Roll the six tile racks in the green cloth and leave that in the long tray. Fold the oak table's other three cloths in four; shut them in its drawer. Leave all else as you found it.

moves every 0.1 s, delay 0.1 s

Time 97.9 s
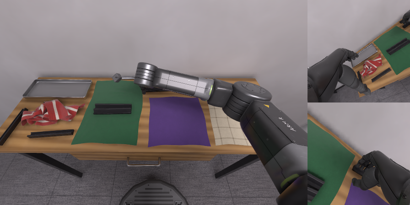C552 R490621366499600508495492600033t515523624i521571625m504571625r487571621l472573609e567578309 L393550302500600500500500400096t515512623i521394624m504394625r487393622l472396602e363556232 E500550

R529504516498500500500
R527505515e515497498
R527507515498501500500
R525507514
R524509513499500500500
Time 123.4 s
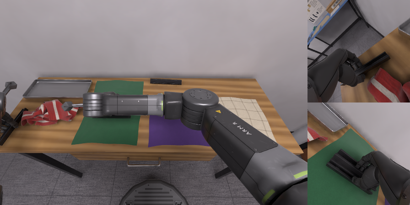C552 R450631338500600505492495600024t515527624i521566625m503565625r487563621l472562609e532580305 L341636321500600500600500496022t515473625i521436626m504436626r488437622l473434609e389610246 E500550

Rm500504500r500505500l500506500 Lt500500499i500506500m500501500r500501499l500505500
Rr500504501l500508500 L501499499t500495499i500502499m500501499r500502499l500506500
Rr500503501 Lt501487497i500504498m500502498l500504500
Lt502480495i500507497m500505498
Rr500501500 Lr500502499
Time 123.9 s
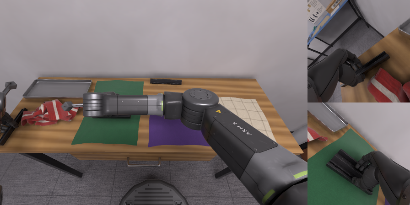C552 R450631338500600505492495600029t515525624i521568625m503569625r487568622l472571609e532580305 L341636321500600500600500496019t516472624i521437625m504437625r487439622l472441609e389610246 E500550

R501500499 Lt501482495i499510497m500506498r500503499l500501500
hold
hold
Ri500501500 Lt500483495
hold
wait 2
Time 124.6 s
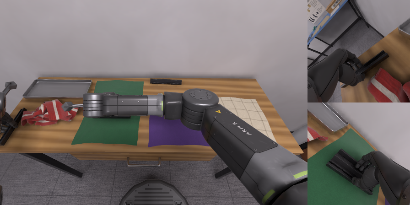C552 R450631338500600505492495600029t515525624i521569625m503569625r487569622l472571609e532580305 L341636321500600500600500496019t516471625i521437625m503438625r487439621l472441609e389610246 E500550

R501494500t500497500i500503500m501504500r500504500l500503500
R501489500
R501483500t500497500e500490504
R502480500e500488505
R504482502
R506487504
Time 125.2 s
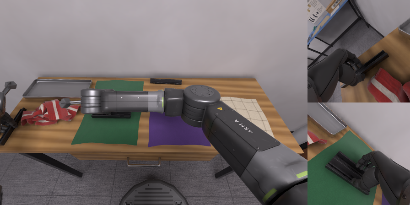C552 R450625339500600505492495600036t515522624i521572625m504573625r487573622l472574609e532577306 L341636320500600500600500496019t516471624i521437625m503438625r487439621l472441609e389610246 E500550

R514492509500501501500
R524494514
R535495522500502500500 Lt499483494m501505498
R542495527500502500500
R548496531500502500500e539495507
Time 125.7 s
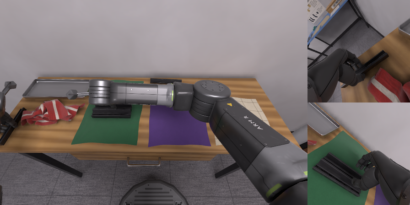C552 R460621345500600505494495600036t515521624i521572625m504573625r487573622l472574609e543576309 L341636320500600500600500496019t516471624i521437625m504438625r487439621l472441609e389610246 E500550

R551497532500502500500e541494505
R550497532500502500500e539494503
R547498531500502500500e534496501
R541499528500502500500
R536499526500502500500
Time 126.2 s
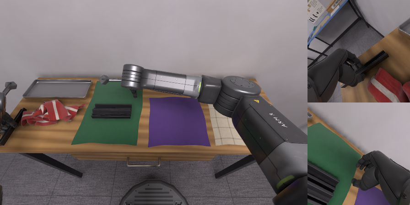C552 R480621359500600505497495600036t515521624i521572625m504573625r487573622l472574609e559574311 L341636320500600500600500496019t515471624i521437625m504438625r487439621l472441609e388610246 E500550

R531500523500502500500
R529500522
R527501521500501500500
R527503521500501500500
R527504520500502500500
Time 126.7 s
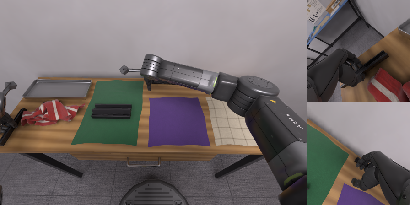C552 R497621372500600504500496600036t515521624i521572625m504573625r487573622l472574609e569573310 L341636320500600500600500496019t515471624i521437625m504438625r487439621l472441609e388610246 E500550

R525505520e510498499 Lt498483495
R524505519e508498499
R523506519501501500500e507499499
R522506519
R521508518
